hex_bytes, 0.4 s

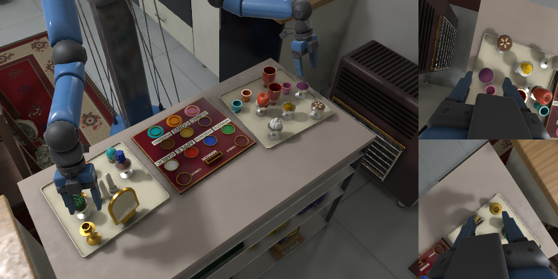R -357 849 478, 5 95 -32, -98 -1 -18, 61. L 358 877 1082, 21 94 -27, -79 0 -62, 70. Base. Camera 1029, -2 77 64, 100 2 0

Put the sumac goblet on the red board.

85B9148F47FD83585E59E800800800800800800416800800800
